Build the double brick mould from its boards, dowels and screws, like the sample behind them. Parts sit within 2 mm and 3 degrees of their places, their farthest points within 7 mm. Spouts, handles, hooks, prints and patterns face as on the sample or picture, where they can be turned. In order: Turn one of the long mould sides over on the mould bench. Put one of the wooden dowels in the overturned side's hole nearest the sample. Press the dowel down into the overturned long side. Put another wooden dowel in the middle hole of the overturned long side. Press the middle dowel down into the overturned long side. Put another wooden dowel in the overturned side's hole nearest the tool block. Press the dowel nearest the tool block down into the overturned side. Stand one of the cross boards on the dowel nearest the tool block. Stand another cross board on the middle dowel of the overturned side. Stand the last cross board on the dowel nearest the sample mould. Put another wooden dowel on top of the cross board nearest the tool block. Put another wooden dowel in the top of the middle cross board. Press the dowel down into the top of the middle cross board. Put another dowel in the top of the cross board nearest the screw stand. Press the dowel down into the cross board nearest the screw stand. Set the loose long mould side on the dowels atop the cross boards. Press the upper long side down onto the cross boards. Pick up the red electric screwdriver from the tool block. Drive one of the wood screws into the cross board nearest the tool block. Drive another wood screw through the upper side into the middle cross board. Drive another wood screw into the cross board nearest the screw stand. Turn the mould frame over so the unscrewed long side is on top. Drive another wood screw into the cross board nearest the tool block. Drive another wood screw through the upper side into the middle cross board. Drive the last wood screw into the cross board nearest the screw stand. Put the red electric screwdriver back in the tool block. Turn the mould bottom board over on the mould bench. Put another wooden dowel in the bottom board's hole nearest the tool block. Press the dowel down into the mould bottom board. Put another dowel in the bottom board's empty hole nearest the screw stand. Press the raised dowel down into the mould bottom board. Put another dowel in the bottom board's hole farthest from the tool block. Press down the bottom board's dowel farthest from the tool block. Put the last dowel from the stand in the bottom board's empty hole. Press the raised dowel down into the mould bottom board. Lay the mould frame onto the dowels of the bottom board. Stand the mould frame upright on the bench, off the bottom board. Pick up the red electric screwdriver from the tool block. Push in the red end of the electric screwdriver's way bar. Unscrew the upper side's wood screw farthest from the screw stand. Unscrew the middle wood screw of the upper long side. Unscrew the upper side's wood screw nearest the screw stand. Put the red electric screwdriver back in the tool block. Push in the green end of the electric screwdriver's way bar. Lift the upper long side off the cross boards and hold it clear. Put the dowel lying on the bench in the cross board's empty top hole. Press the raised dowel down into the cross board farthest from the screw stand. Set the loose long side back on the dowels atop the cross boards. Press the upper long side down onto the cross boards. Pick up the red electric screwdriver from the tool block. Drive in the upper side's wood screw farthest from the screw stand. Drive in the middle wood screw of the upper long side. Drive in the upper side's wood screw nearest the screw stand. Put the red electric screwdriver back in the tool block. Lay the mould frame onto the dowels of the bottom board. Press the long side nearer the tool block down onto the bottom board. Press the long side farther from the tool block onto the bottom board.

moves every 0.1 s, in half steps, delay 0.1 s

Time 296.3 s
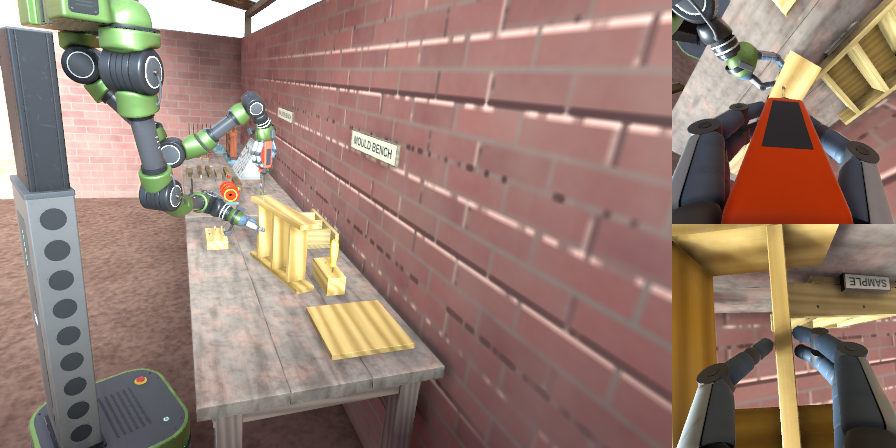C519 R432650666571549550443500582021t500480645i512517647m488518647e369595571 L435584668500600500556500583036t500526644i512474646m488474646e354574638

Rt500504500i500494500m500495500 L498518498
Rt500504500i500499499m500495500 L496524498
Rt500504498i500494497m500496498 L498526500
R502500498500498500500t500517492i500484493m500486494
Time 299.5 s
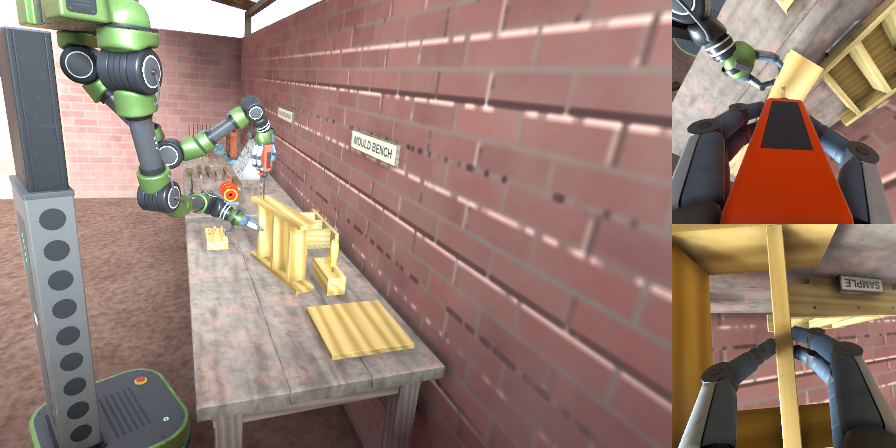C519 R432650666569549554439499579011t500486643i512514647m488514646e369596569 L435587668501600500555499584036t500526644i512473646m488474646e353576638

R502502494
Rt500527485i500472485m500474486 L496526498
hold
L496526498
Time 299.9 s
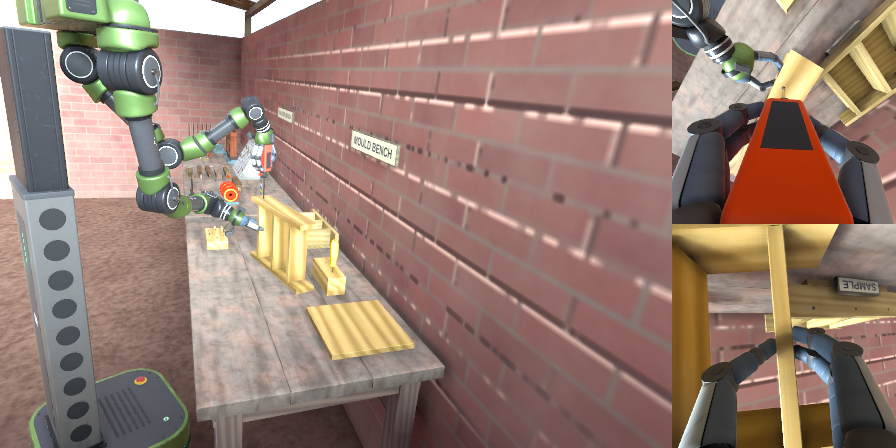C519 R432650665567550555437499578011t500486643i512515647m488514646e369596568 L435587668501600500555499584035t500526644i512473646m488474646e353576638

R502502494500498498500 L498528498
hold
hold
R502502494498500500500 L496528498
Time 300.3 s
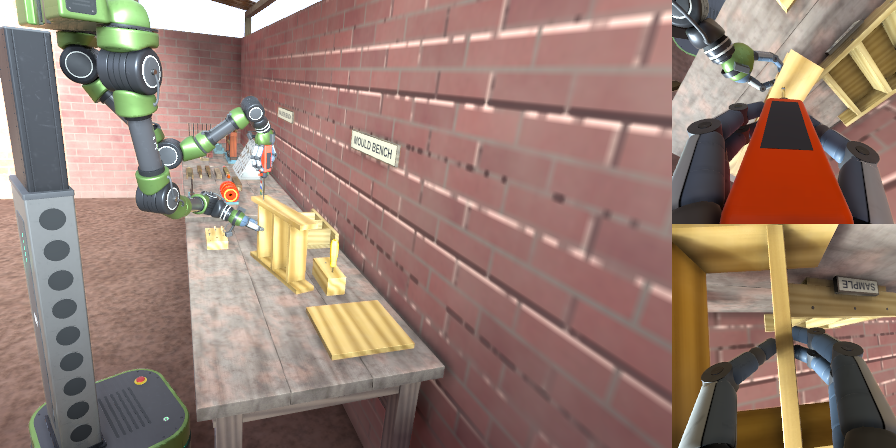C519 R432650665567549555437499577011t500486643i512515647m488514646e369596567 L435587668501600500555499584035t500526644i512473646m488474646e353576638

hold
L496528498
hold
L498528498
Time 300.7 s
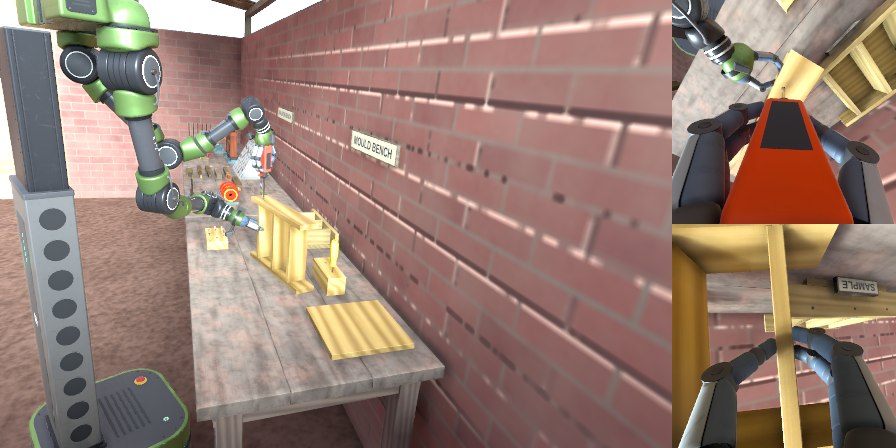C519 R432650665567549555437499577011t500486643i512515647m488514646e369596567 L435588668501600500555499584035t500526644i512473646m488474646e353576638

L498530498
Rt500526486i500471485
L496530498
hold
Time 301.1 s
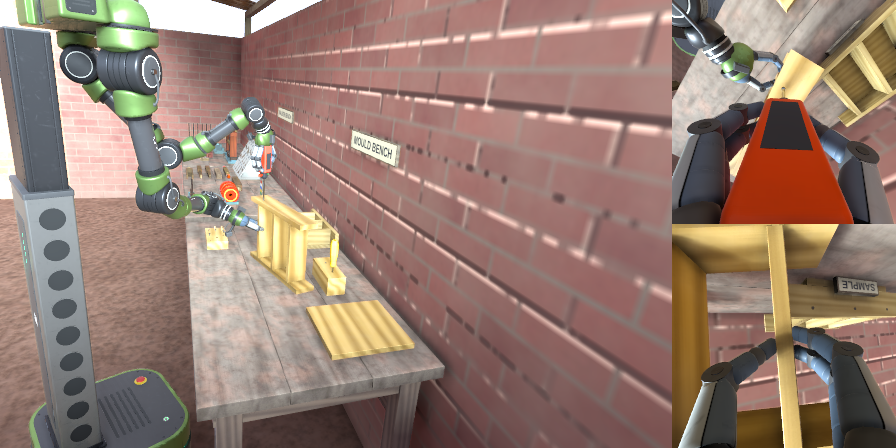C519 R432650665567549555437499577011t500486643i512515647m488514646e369596567 L435588668501600500555499584035t500526644i512473646m488474646e353576638

L496530498
hold
R502502494500498500500 L498530498
L498530498
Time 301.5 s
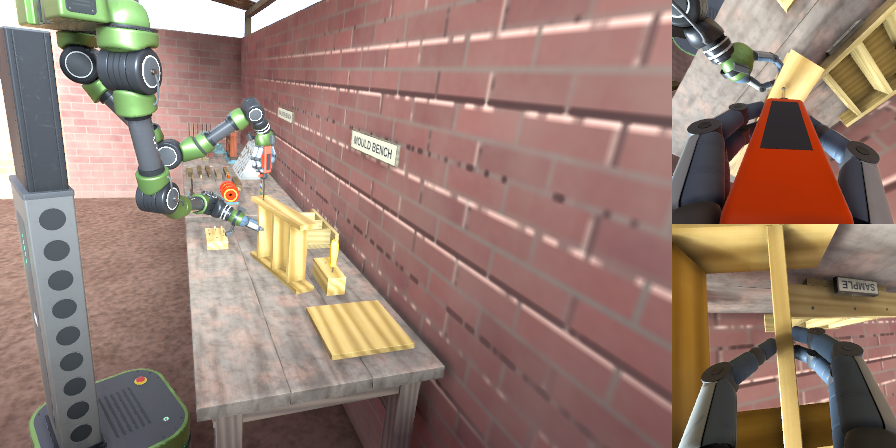C519 R432650665567549555437499577011t500486643i512515647m488514646e369596567 L435588668501600500554499584035t500526644i512473646m488474646e352576638

L498532498
hold
L496532498
hold
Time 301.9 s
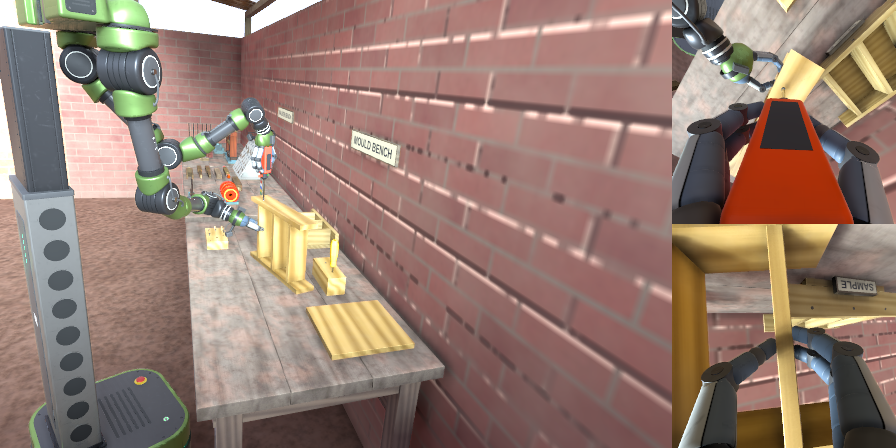C519 R432650665566549556436499577011t500486643i512515647m488514646e369597567 L435589668501600500554499584035t500526644i512473646m488474646e352576638

L496532498
hold
L496532498
R502502494498498498500 L496532498
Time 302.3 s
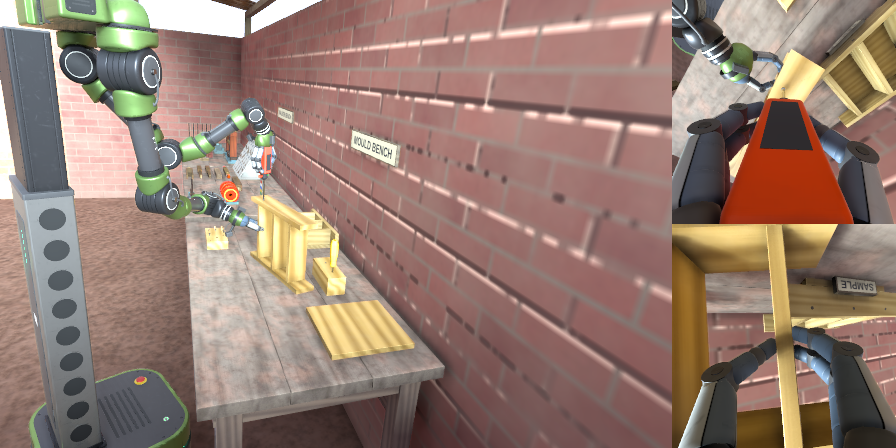C519 R432650665566549556436499577011t500486643i512515647m488514646e369597567 L435589668501600500554499584035t500526644i512473646m488474646e352576638

L496534498
hold
L496534498
R504502494t500525487m500473486
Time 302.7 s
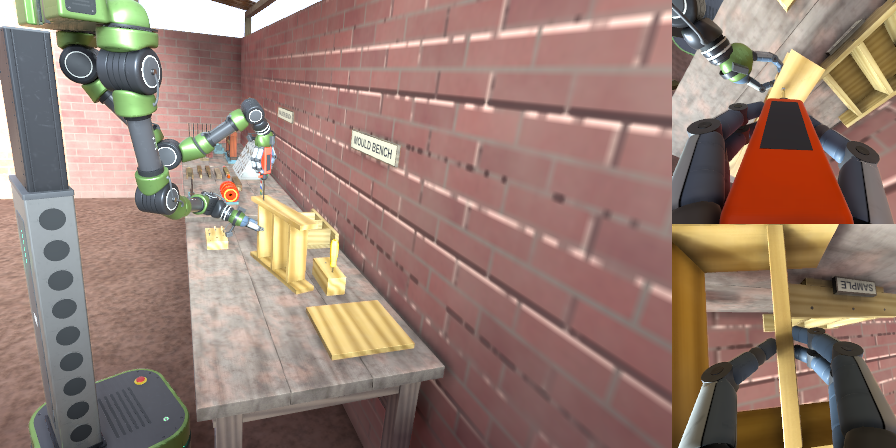C519 R432650665566549556435499576011t500486643i512515647m488514646e369597567 L435589668501600500554499584035t500526644i512473646m488474646e352576638

L496534498
L498534498
L498536498
hold
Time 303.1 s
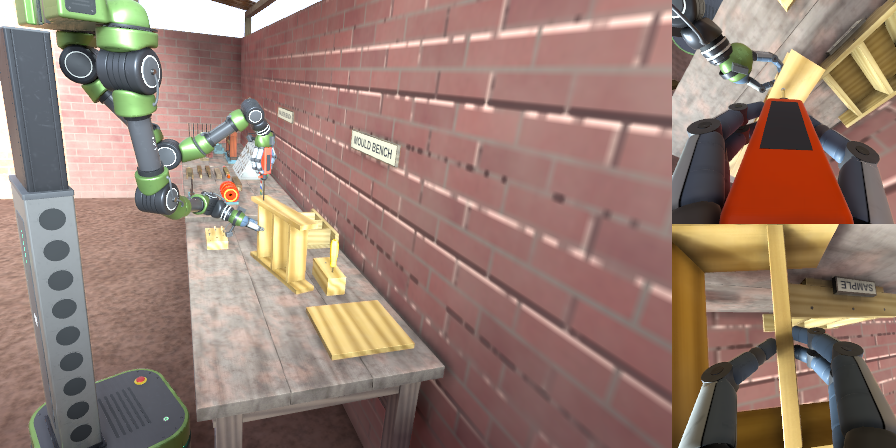C519 R432650665566549557435499576011t500486643i512515647m488514646e369597567 L435589668501600500554499584035t500526644i512473646m488474646e352576638

L496536498
hold
L496536498
hold
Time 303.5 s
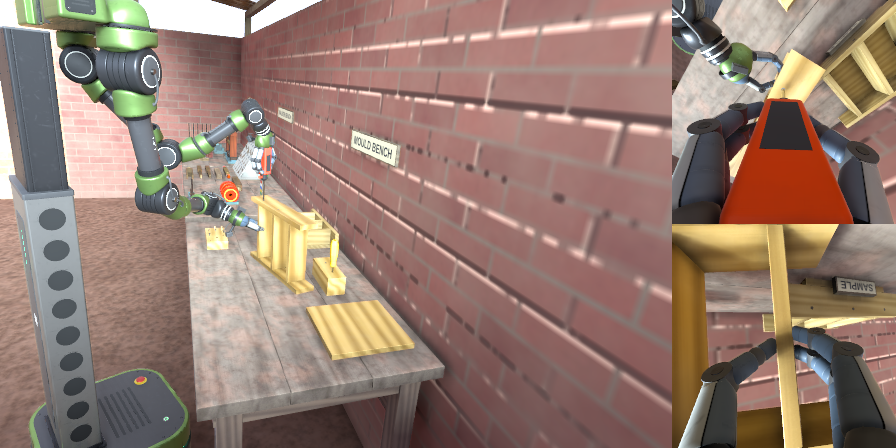C519 R432650665566549557435499576011t500486643i512515647m488514646e369597567 L435590668501600500554499584035t500526644i512473646m488474646e352577638

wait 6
R502500500500500500500
Rt500525488i500470484m500473485
hold
hold
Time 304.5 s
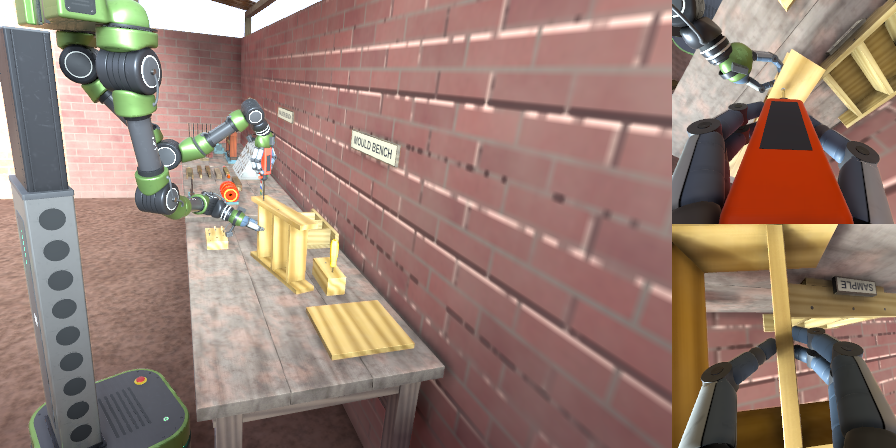C519 R432650665566549556436499576011t500486643i512515647m488514646e369597567 L435590668501600500554499584035t500526644i512473646m488474646e352577638

R502500500500500500500
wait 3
Rt500518492i500478490m500480490 L496520498
Rt500505498i500493498m500494498 L496504500
Rt500499500i500501500m500501500 L496478500
R500500498t500498500i500502500m500502500 L496454504
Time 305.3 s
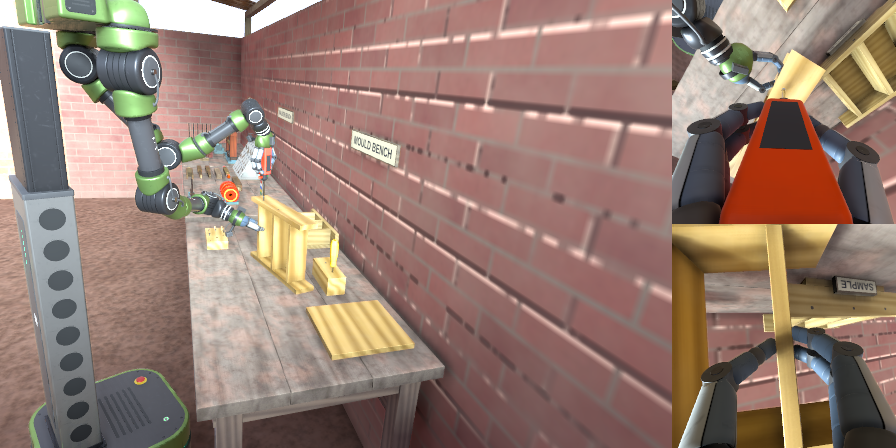C519 R432650665566549556436499577013t500485644i512515647m488514646e369597567 L435589668501600500554499584036t500526644i512473646m488474646e352577638

R488492493498508498500t500497500i500503500m500503500 L500438528500502500500
R471482486498518498500t500496500i500505499m500505499 L501440558500502498500
R452472469500520496500t500489501i500511499m500511500 L501462588498500492500
R439476449504514494500t500491501i500509499 L500484608495498488500
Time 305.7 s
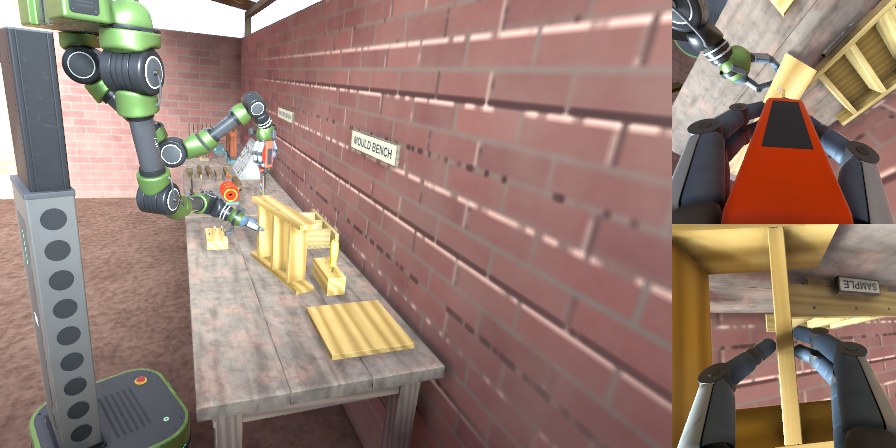C519 R431650664569550553439500579019t500482644i512519647m488518646e368597567 L436582672501600500555500583036t500526644i512474646m488474646e355573641

R446504427509510481500t500493501i500506500m500507500 L499500618493496484500
R463530410516510471500t500497501 L499508620493494480500
R488546405522508463500 L499514620493494476500
R515544407524506459500 L497518620490492475500
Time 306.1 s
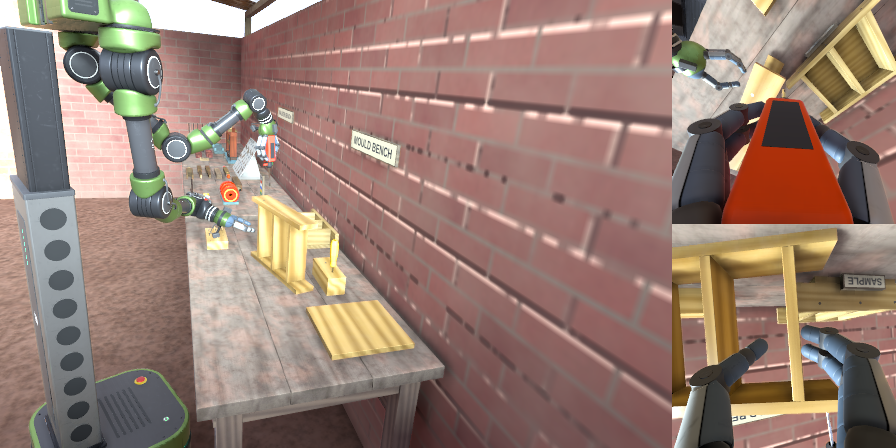C519 R422649653577541549446501584037t500473645i512527646m488527646e365598559 L436581692509600496554499584036t500526644i512474646m488474646e354571651

R549534417526500458500 L493522621488492473500
R578524427526494462500 L491526619488490469500
R595510444522490471500 L489530617488490467500
R596502460519490479500 L488532609488490469500
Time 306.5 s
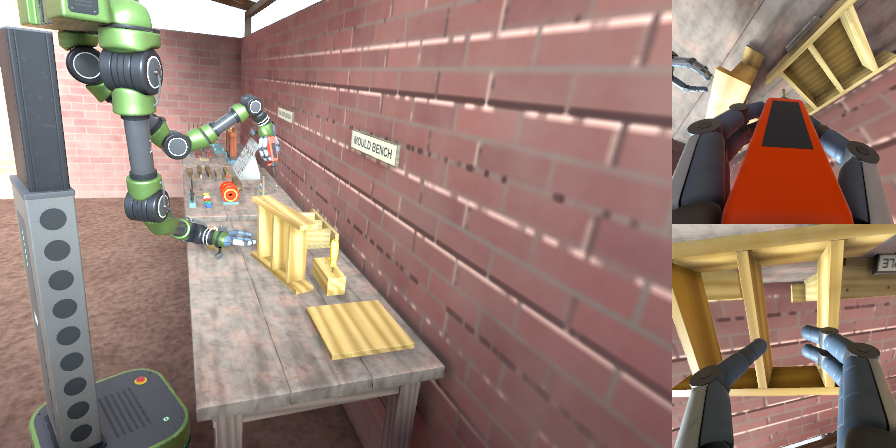C519 R431655638584510553446501584038t500472645i512527646m488527646e366599552 L436586716527596489549496587036t500526644i512474646m488474646e347571664

R567498476511494487500 L490522575493494476500
R533498488 L494510536
L496500508
hold
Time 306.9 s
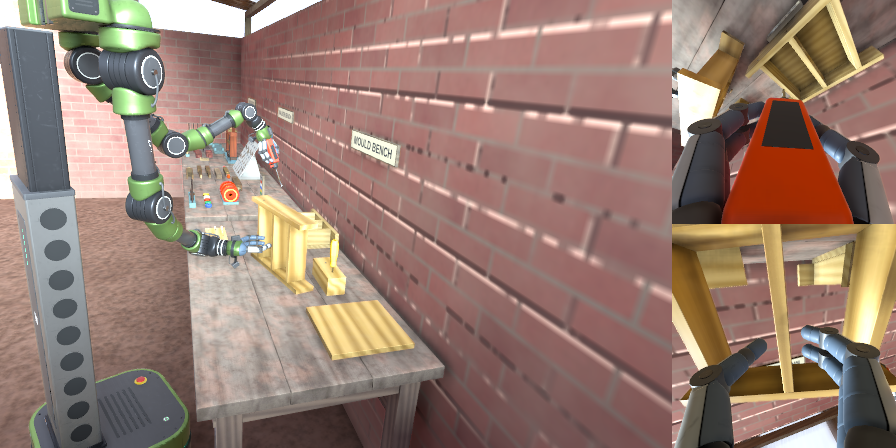C519 R442655634582501557443500582038t500472645i512527646m488527646e367599553 L436590728539591486545494589036t500526644i512474646m488474646e343571669

R500498498
hold
hold
hold
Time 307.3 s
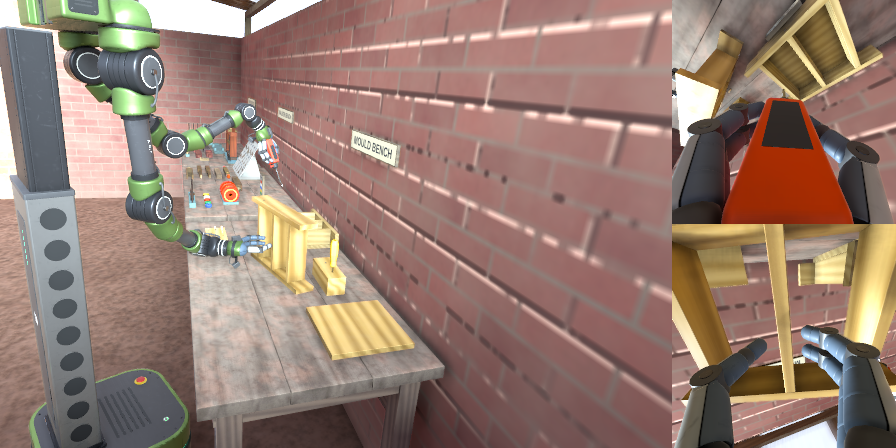C519 R442655634582500557443500582038t500472645i512527646m488527646e367599553 L435590728539591486545494589036t500526644i512474646m488474646e343572669

L500496496
hold
hold
hold
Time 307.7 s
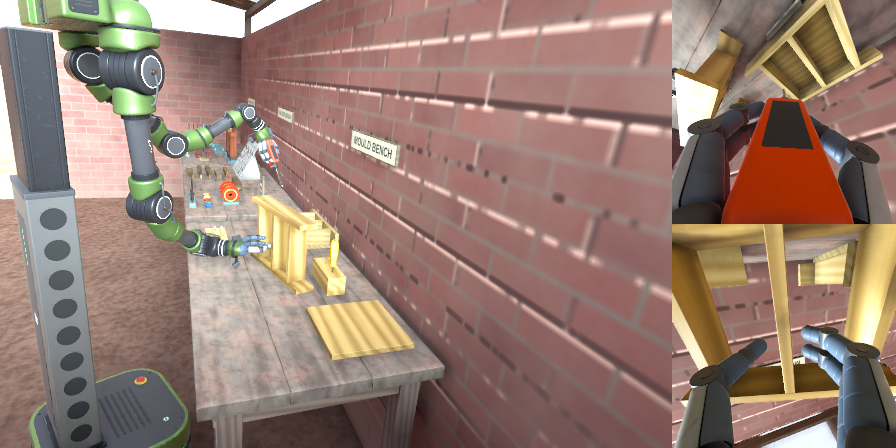C519 R442655634582501557443500582038t500472645i512527646m488527646e367599553 L436590728539591486545494589036t500526644i512474646m488474646e343572668

hold
R519498511t500503500i500497500m500497500
R538498526t500508498i500494499m500495499
R554498535502500498500t500502500i500497500m500498500
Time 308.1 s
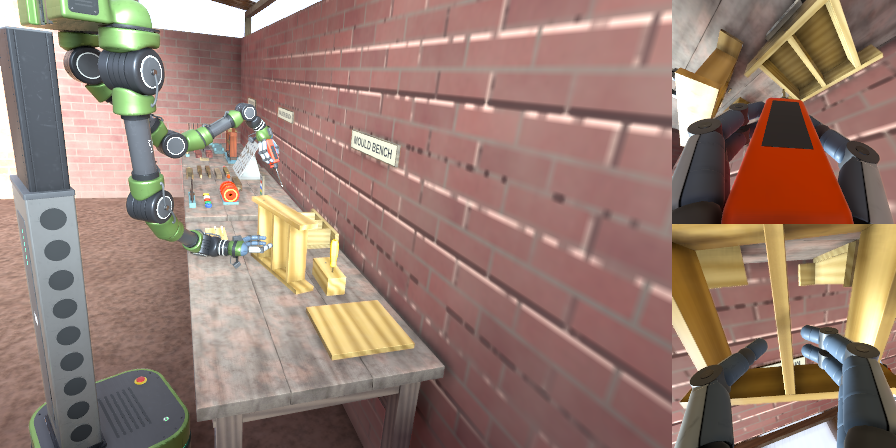C519 R444655635582501557443500582035t500474645i512526646m488526646e368599553 L436590728539591487545494589036t500526644i512474646m488474646e343572668

R554500537t500509498i500493499m500493499
R548498531t500498501i500501501m500500501
R538498526
R523498513
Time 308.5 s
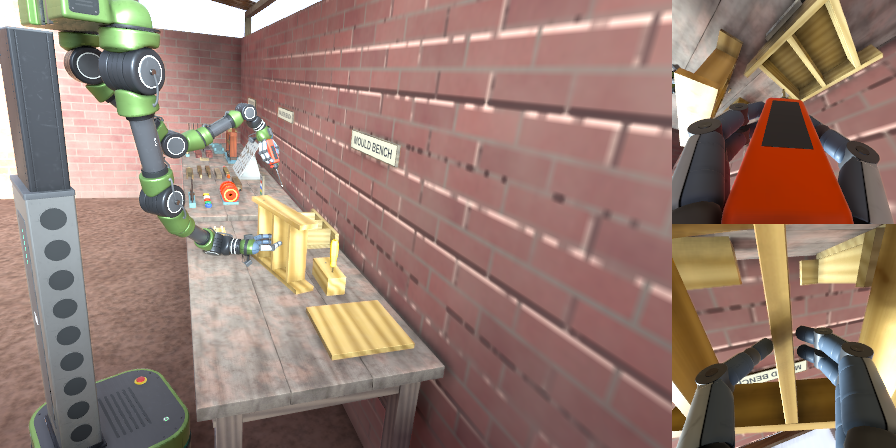C519 R454655642582499557443500582028t500478645i512522647m488523646e373597565 L436590728539591486545494589036t500526644i512474646m488474646e343572668

hold
R502498498
Rt500499500
hold
Rt500504500i500495500m500496500
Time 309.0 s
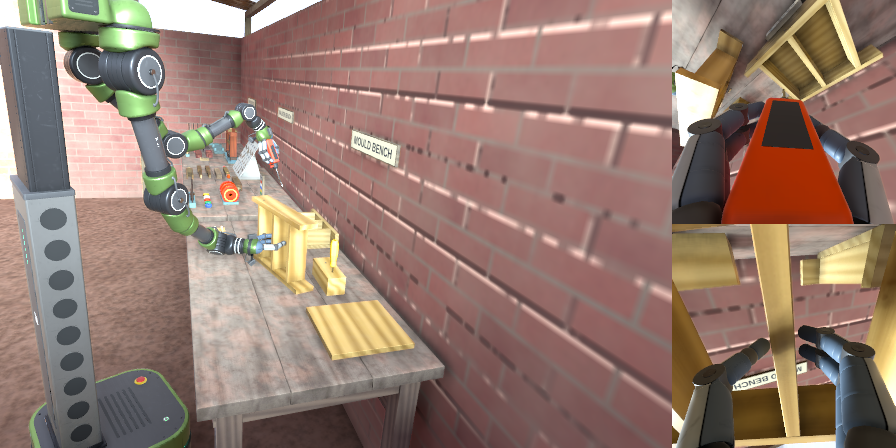C519 R455655643582499557443500582031t500475645i512524647m488524647e374596567 L436590728539591486545494589036t500526644i512474646m488474646e343572668

Ri500494500m500495500
Rm500495500
Rt500505500i500494500m500495500
Ri500494500m500495500
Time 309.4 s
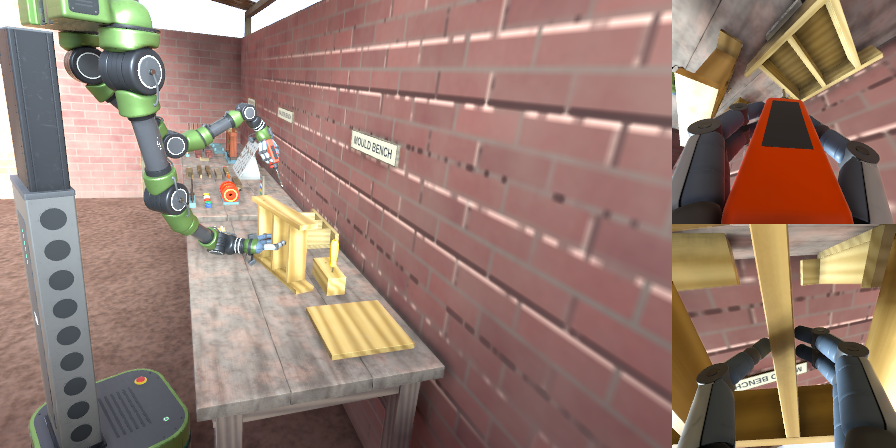C519 R455655643582500557443500582023t500479645i512519647m488519647e374596567 L436590728539591486545494589036t500526644i512474646m488474646e343572668

Rt500504500i500494500m500495500
Rt500505500i500499499m500495500
Rm500499500
Rt500506498i500493497m500495498
Rt500518491i500482493m500485493
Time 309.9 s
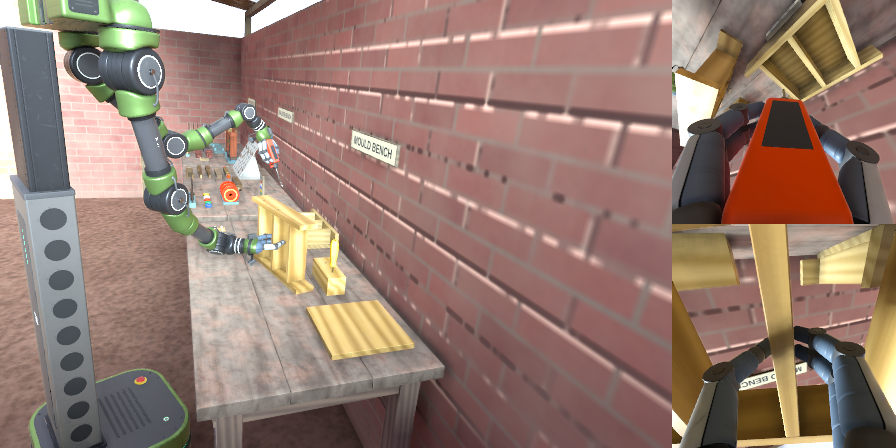C519 R455655643582499557443500582014t500484646i512515647m488516647e374596567 L436590728539591486545494589036t500526644i512474646m488474646e343572668

Rt500528483i500473488m500475488
Rt500530481i500472486m500473486
Ri500472487m500474487
Rt500529483
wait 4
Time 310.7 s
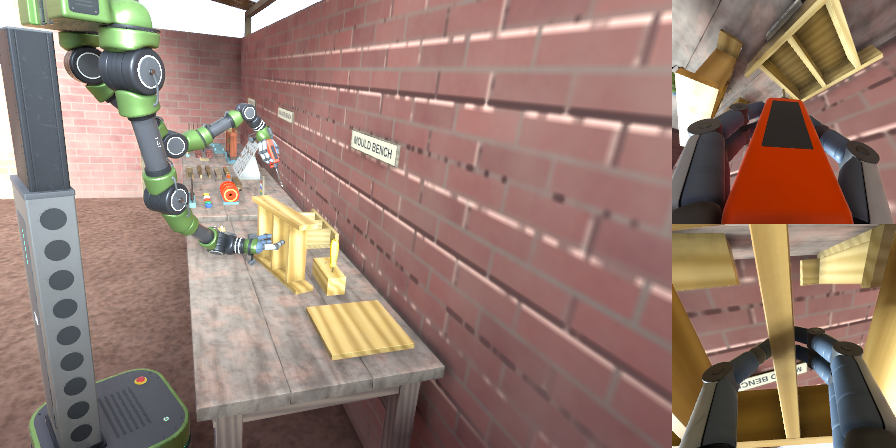C519 R455655643582500557443500582011t500486644i512514646m488514646e374596567 L436590728539591486545494589036t500526644i512474646m488474646e343572668

R498498496
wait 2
R498478496500502500500
R498456496502502502500
R498430496512502507500
R498410500525502515500
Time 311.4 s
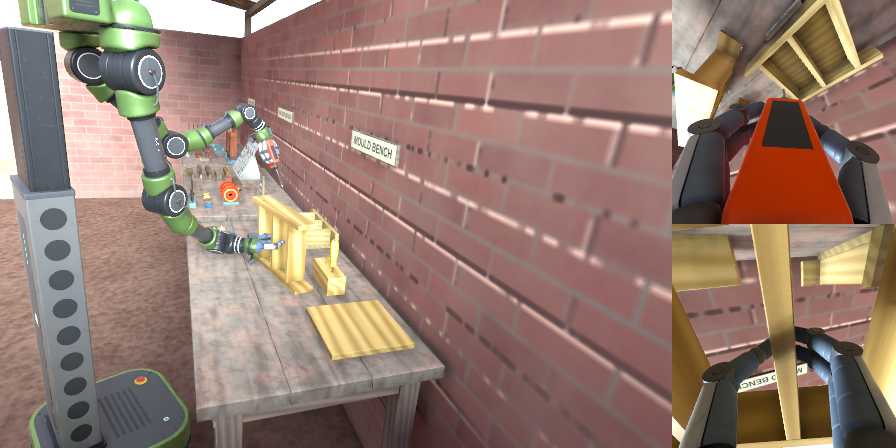C519 R455654642583501556444500583011t500486644i512514646m488514646e373597564 L436590728539591486545494589036t500526644i512474646m488474646e343572668

R496404498535500520500
R494408500539500524500
R496416500542500526500
R498426500542500526500
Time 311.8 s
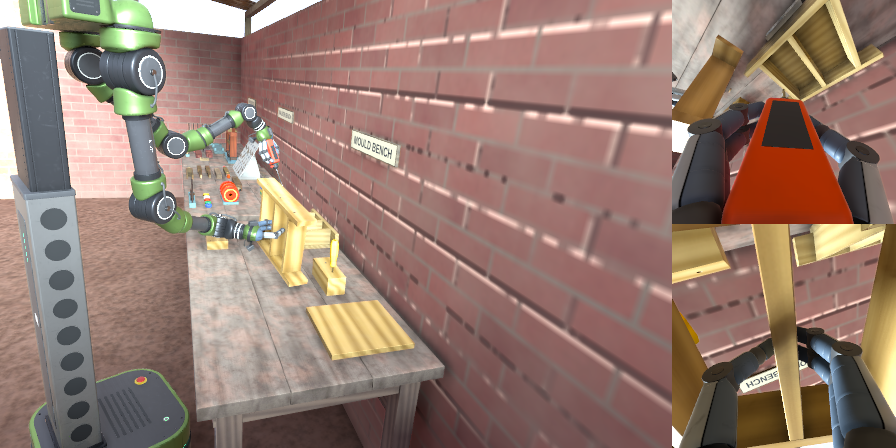C519 R455640642583501556445480581011t500486644i512514647m488514646e368599552 L436590728539591486545494589036t500526644i512474646m488474646e343572668

R500434500542500526500
R498440500541500524500
R498446500542500526500
R496454498542500526500
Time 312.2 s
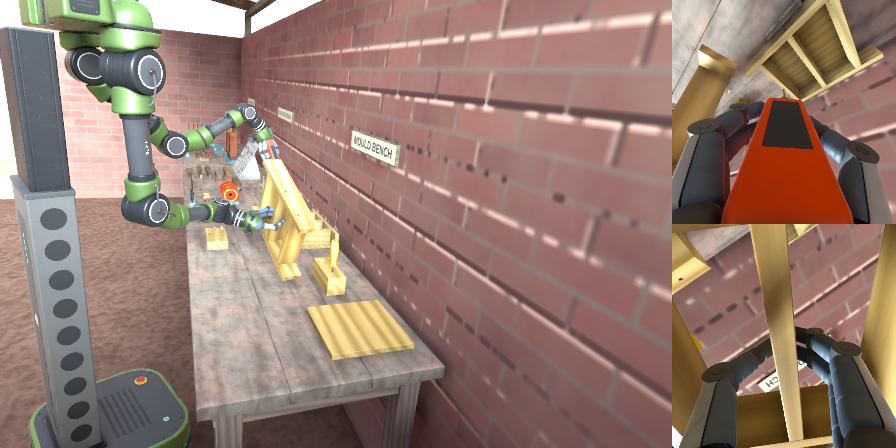C519 R455629642583501556451452573011t500485644i512513647m488514646e366600547 L436590728539591486545494589036t500526644i512474646m488474646e343572668

R496460498542500526500
R496468500539500524500
R498476500540500526500
R498482500540500526500
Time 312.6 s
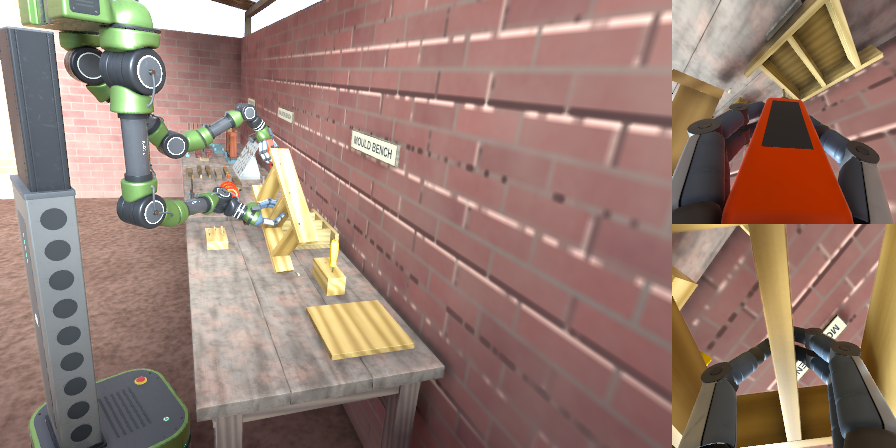C519 R455623642583501556461429559011t500484644i512512647m488513646e365600544 L436590728539591486545494589036t500526644i512474646m488474646e343572668

R498486498540500526500i500476487m500477488
R498488498540500526500
R496492498540500526500
R496492498540500526500
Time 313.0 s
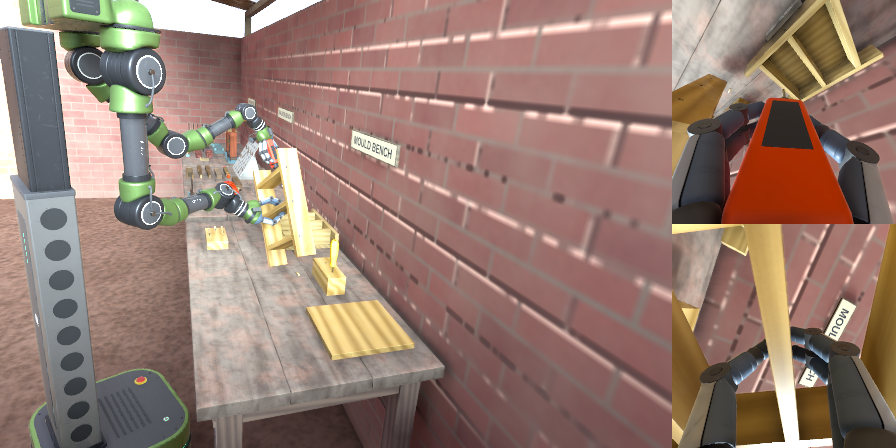C519 R455622643583501556474412540011t500483644i512511646m488512646e364600542 L436590728539591486545494589036t500526644i512474646m488474646e343572668

R496494498540500526500
R496492498542500526500
R498492498542500526500i500478489m500479489
R498492498540500526500
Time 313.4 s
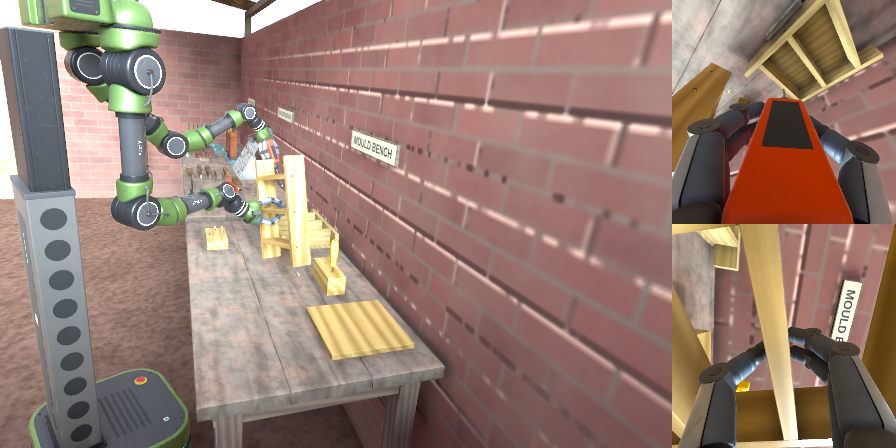C519 R455622643583501556490402517011t500482644i512511646m488511645e362599540 L436590728539591486545494589036t500526644i512474646m488474646e343572668

R496492498540500526500
R496492498540500526500
R496492498540500526500
R498492498540500526500
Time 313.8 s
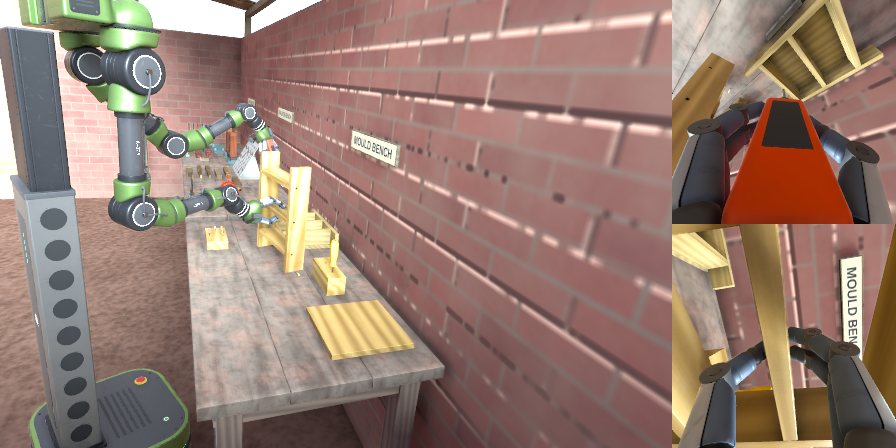C519 R455622643583501556506400493011t500482645i512511646m488511645e361599538 L436590728539591486545494589036t500526644i512474646m488474646e343572668

R498492498539500524500
R498492498539500524500
R496492498540500526500
R496492498542500526500
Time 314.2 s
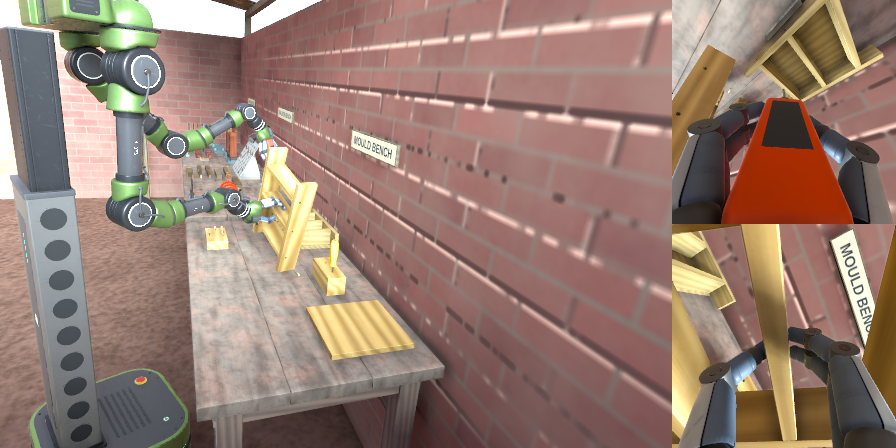C519 R455622643583501555521407470011t500482644i512511646m488511645e360599537 L436590728539591486545494589036t500526644i512474646m488474646e343572668

R496496498542500526500
R496500498540500526500
R496504498540498526500
R496510498540498526500
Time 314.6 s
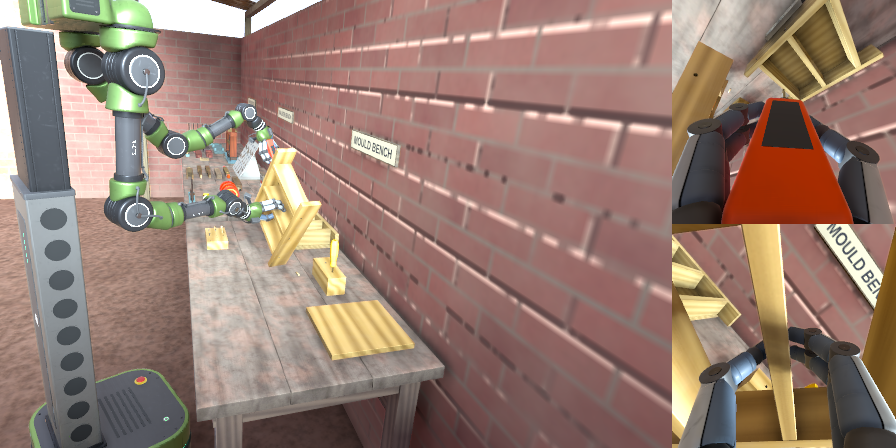C519 R455622643583501555535422449011t500482644i512511646m488511645e359599537 L436590728539591486545494589036t500526644i512474646m488474646e343572668

R498516498540500526500
R498522498540500526500
R498530498542500526500
R496538498542500526500
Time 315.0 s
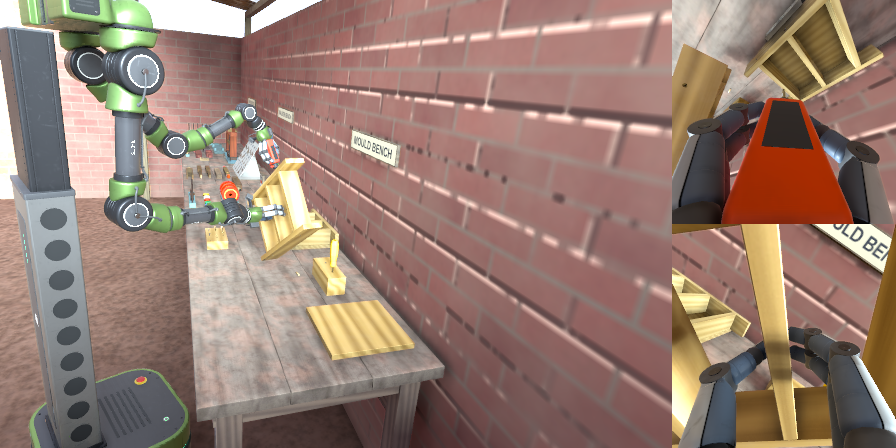C519 R455626643583501556546442433011t500483644i512511646m488511645e358599537 L436590728539591486545494589036t500526644i512474646m488474646e343572668

R496544498540500526500t500533481m500480490
R496550498540500526500
R498554498540500526500
R498558498542500526500
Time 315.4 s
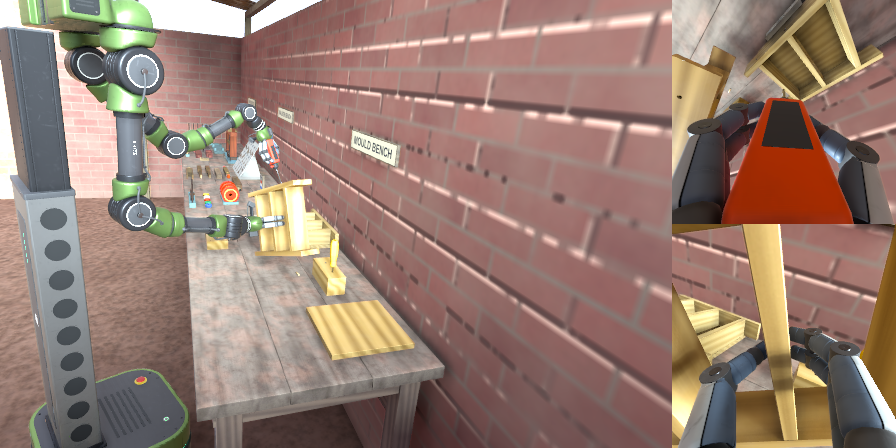C519 R455636643583501556554471421011t500483644i512511646m488512645e361599540 L436590728539591486545494589036t500526644i512474646m488474646e343572668

R498556498537500524500
R498550498533502520500
R498530496523502513500
hold
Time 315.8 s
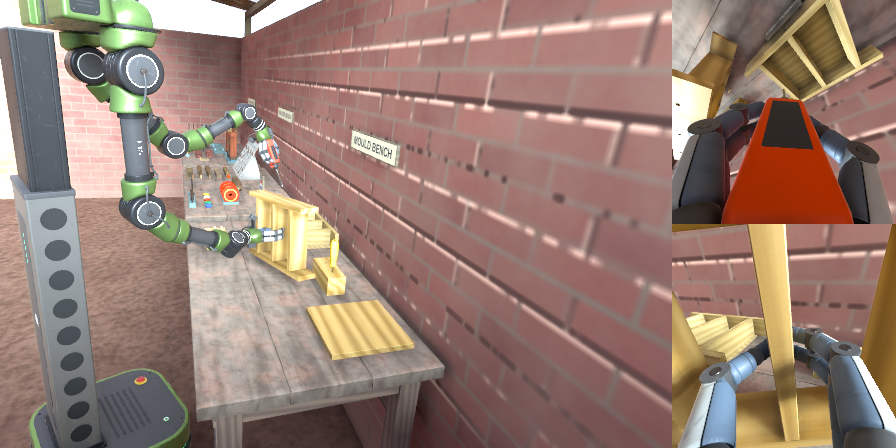C519 R455647643583501556556496417011t500484644i512512646m488512646e367600546 L436590728539591486545494589036t500526644i512474646m488474646e343572668

R498496498504500502500t500531483i500475488m500477489
R496492498
hold
Rt500529484i500474487m500475487
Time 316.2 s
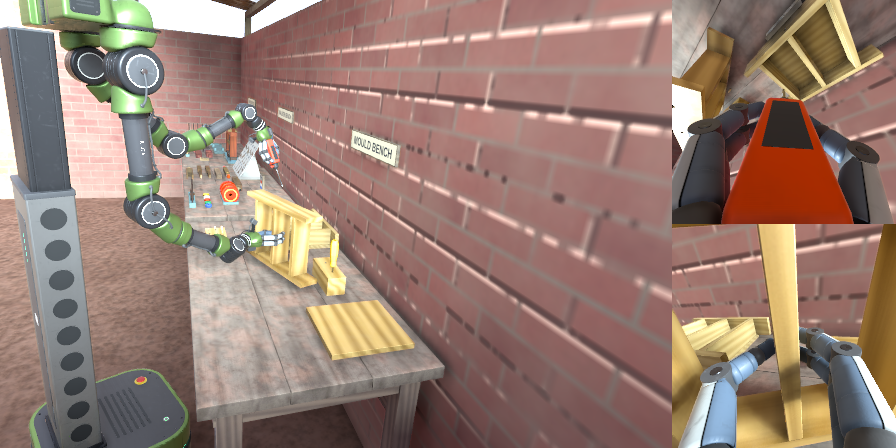C519 R455649643583501556556500417011t500485643i512513647m488514646e367599546 L436590728539591486545494589036t500526644i512474646m488474646e343572668

hold
hold
hold
hold
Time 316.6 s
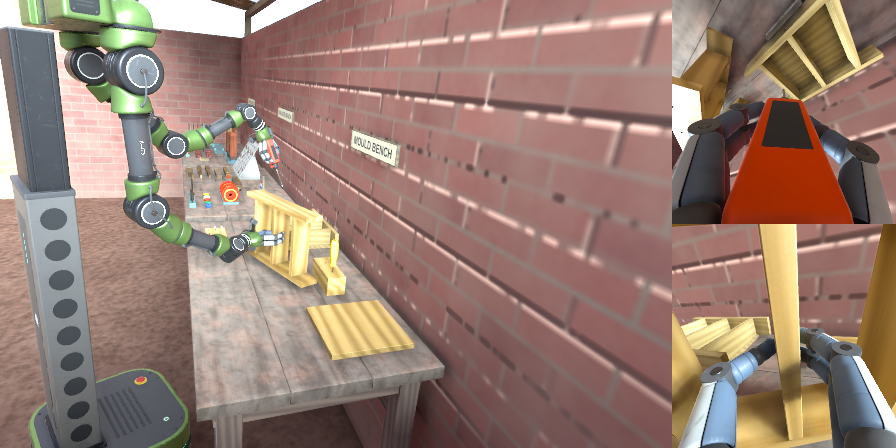C519 R455649643583501556556500417011t500485643i512514647m488514646e367600546 L436590728539591486545494589036t500526644i512474646m488474646e343572668

hold
hold
R498508498
R498524498502500498500
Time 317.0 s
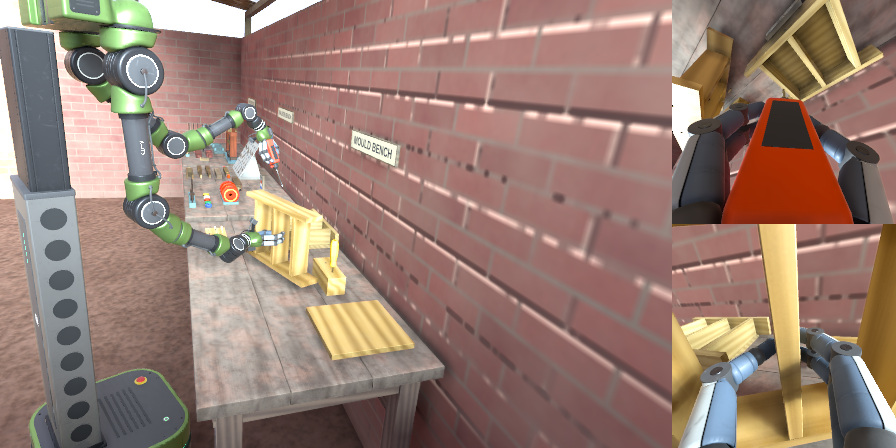C519 R455648643583501556556500417011t500485643i512514647m488514646e367600546 L436590728539591486545494589036t500526644i512474646m488474646e343572668

R498532498
R498526500
R498514500
hold
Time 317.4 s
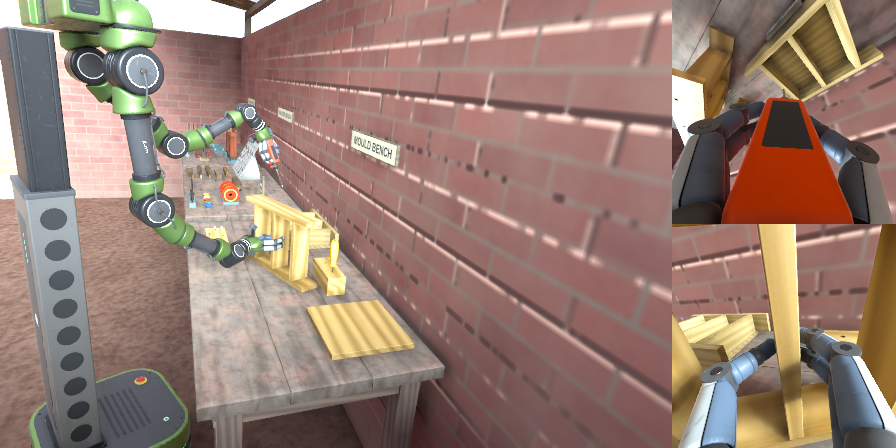C519 R455655643583500556556500417011t500485643i512514647m488514646e371599550 L436590728539591486545494589036t500526644i512474646m488474646e343572668

hold
hold
Rt500528485i500473486m500474486
R498492498
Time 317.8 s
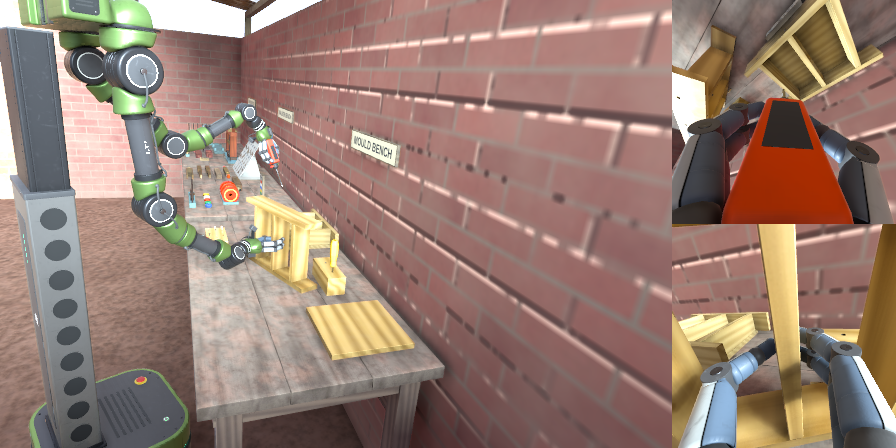C519 R455655643583499556556500417011t500485643i512514647m488514646e371599550 L436590728539591486545494589036t500526644i512474646m488474646e343572668

hold
hold
hold
Rt500524488i500477489m500477489 L459518484498486508500
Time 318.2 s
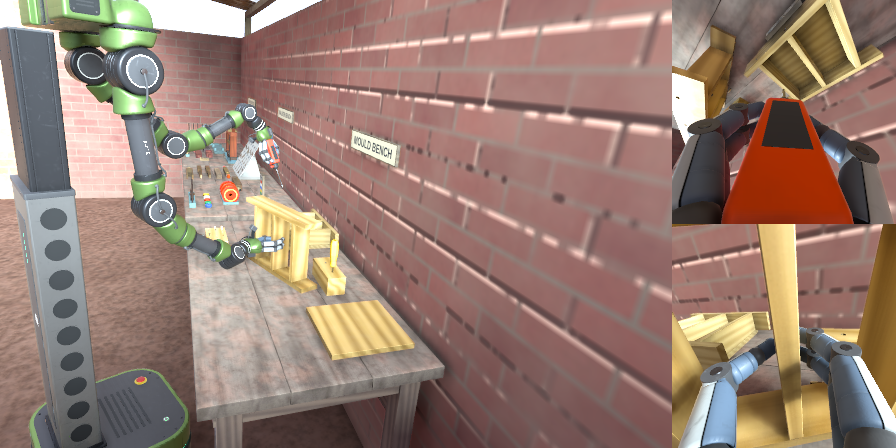C519 R455655643583500556556500417011t500485643i512513647m488514646e371599550 L436590728539591486545494589036t500526644i512474646m488474646e343572668

R498498498t500511496i500490496m500490496 L424540470499474514500
Rt500499500i500501500m500501500 L395558460499464520500
Rt500498500i500502500m500502500 L389560458499462520500
R492500494t500497500i500503500m500503500 L389562458499462522500
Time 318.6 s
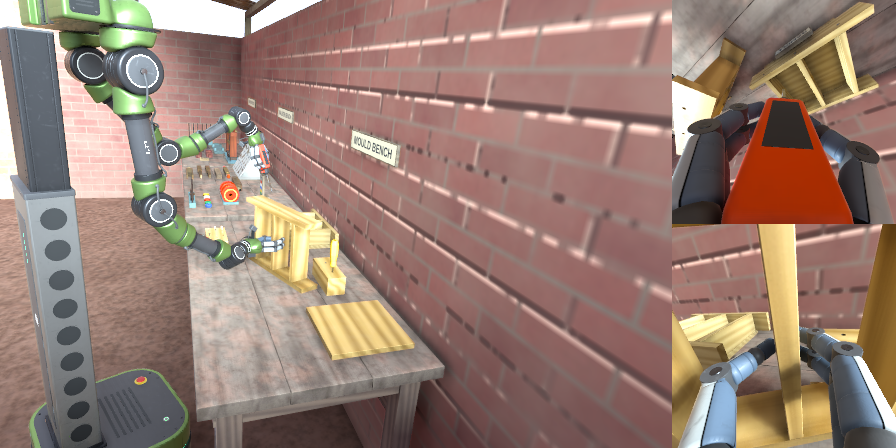C519 R455655643583499556556500417014t500484644i512515647m488515647e371599550 L424597724534594491531498595036t500526644i512474646m488474646e338578663

R485504489t500497500i500503500m500503500 L391564458499462522500
R479506485t500490501i500511500m500510500 L391566458497462522500
R475502483i500509499 L391566458497462522500
R473500482t500494501 L391564460497462524500
